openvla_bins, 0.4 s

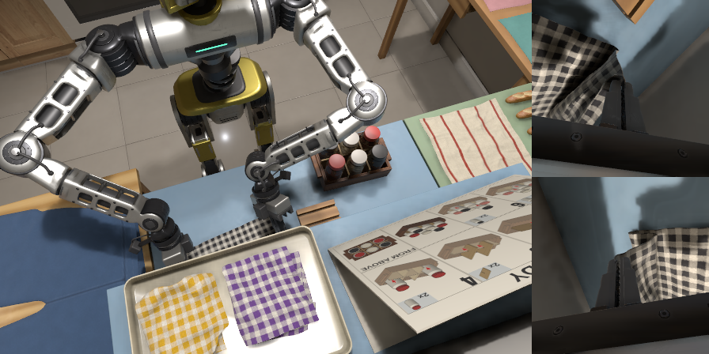R -202 254 908, 26 80 54, -30 -46 83, 2. L 41 150 939, 29 85 44, 60 20 -78, 2. Base. Camera 1849, -4 -39 -92

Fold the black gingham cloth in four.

122 120 146 132 126 128 0 122 120 146 120 135 128 5 128 128 128
